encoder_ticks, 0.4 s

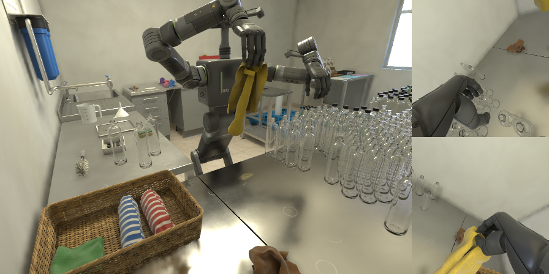R joints 128 41 -93 94 83 -84 55, 515 -189 553, 14 -1 -99, 99 -5 14, 0, tips 18 47 121, 22 60 126, 4 52 123, -12 50 122, -27 53 109. L joints 75 48 -46 120 68 -99 44, 438 185 392, 0 0 -100, -97 26 0, 46, tips 15 -16 124, 21 -78 125, 4 -78 125, -13 -78 122, -27 -80 110. Torso joints 362. Base. Camera 1112 -640 604, -84 38 -38, 43 90 -4
3507,2520,989,3116,2991,1088,2677,0,18,47,121,22,60,126,4,52,123,-12,50,122,-27,53,109,2907,2588,1529,3408,2822,919,2548,46,15,-16,124,21,-78,125,4,-78,125,-13,-78,122,-27,-80,110,362,0,0,2048

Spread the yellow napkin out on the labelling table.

3509,2521,990,3120,2992,1085,2680,0,19,66,111,19,40,118,4,48,121,-12,50,122,-27,53,109,2907,2590,1530,3413,2824,918,2550,46,15,-16,124,21,-78,125,4,-78,125,-13,-78,122,-27,-80,110,362,1,0,2048
